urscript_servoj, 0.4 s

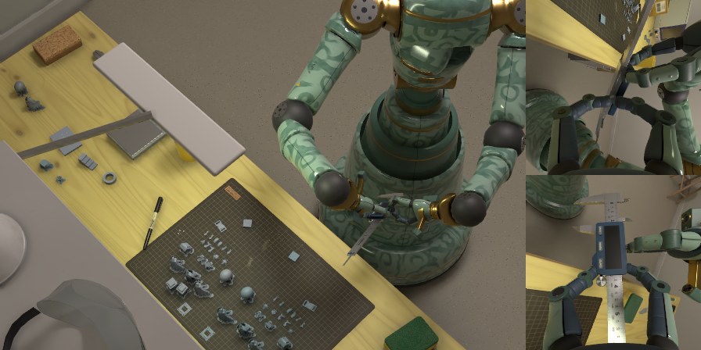R joints 66 37 -37 81 92 -102 -42, 462 -143 146, -12 56 -82, 24 82 53, 24, tips 0 -19 95, 0 16 97. L joints 58 -4 -28 68 77 -92 107, 448 -116 137, -25 -81 -52, -31 -45 84, 3, tips 0 7 84, 0 -7 84. Torso joints 280. Camera 1278 -300 1629, -52 -5 -85, -3 100 -4
servoj([1.1437, 0.6408, -0.6536, 1.4097, 1.6057, -1.7863, -0.7339]) # right
rq_move(180) # right
set_thumb([0.000, -0.019, 0.095]) # right
set_index([0.000, 0.016, 0.097]) # right
servoj([1.0115, -0.0708, -0.4810, 1.1796, 1.3367, -1.6127, 1.8734]) # left
rq_move(247) # left
set_thumb([0.000, 0.007, 0.084]) # left
set_index([0.000, -0.007, 0.084]) # left
set_torso([0.280])

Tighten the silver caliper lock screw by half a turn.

servoj([1.1439, 0.6407, -0.6532, 1.4105, 1.6068, -1.7861, -0.7325]) # right
rq_move(226) # right
set_thumb([0.000, 0.011, 0.078]) # right
set_index([0.000, -0.021, 0.068]) # right
servoj([1.0095, -0.0715, -0.4820, 1.1793, 1.3357, -1.6106, 1.8716]) # left
rq_move(255) # left
set_thumb([0.000, -0.008, 0.071]) # left
set_index([0.000, 0.014, 0.063]) # left
